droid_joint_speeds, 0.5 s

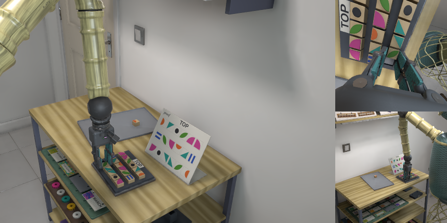R joints 127 6 -16 133 -58 11 -13, 473 -358 47, 0 0 -100, -83 56 0, 30. Torso joints 701. Base. Camera -412 -933 825, 83 30 -47, 36 -93 4

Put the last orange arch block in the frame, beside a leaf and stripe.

[0.20, 0.31, 0.21, -0.11, -0.32, -0.48, -0.17, 0.70, 0.000, 0.000, 0.000, 0.000]
